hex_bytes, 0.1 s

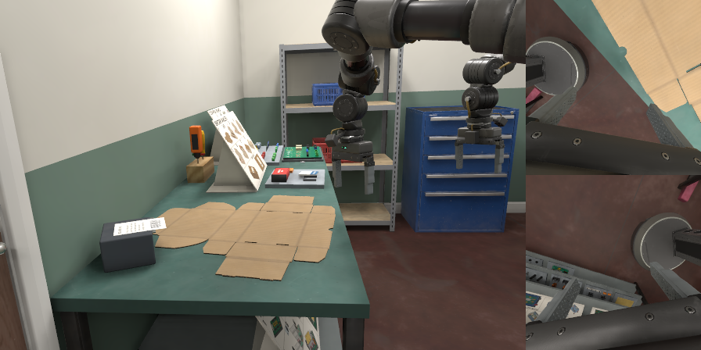R 652 285 1130, 4 100 -7, 49 -7 -87, 110. L 230 285 973, 3 100 -6, -49 7 87, 110. Base. Camera 396, -1 24 97, 100 4 0

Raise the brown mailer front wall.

7FD7FD805800800800000800800800800800800000901800802
